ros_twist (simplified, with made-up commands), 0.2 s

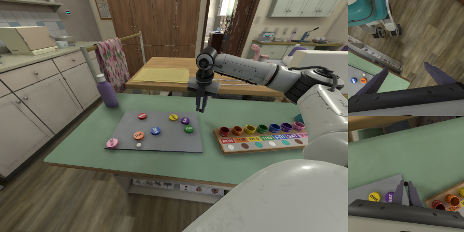R 485 -417 1002, 11 -17 -98, -86 -50 0, 16. L 380 270 1183, 0 0 -100, 0 100 0, 128. Head -32 40. Camera 143 -44 1363, 65 -40 -64, -52 -85 0

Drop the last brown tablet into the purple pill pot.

right_twist: {linear: {x: -0.167, y: -0.159, z: 0.054}, angular: {x: 0.00, y: -0.01, z: -0.22}}
right_gripper: {position: 0.015}
left_twist: {linear: {x: 0.000, y: 0.000, z: 0.000}, angular: {x: 0.00, y: 0.00, z: 0.00}}
left_gripper: {position: 0.128}
head: {pan: 0.00, tilt: 0.00}
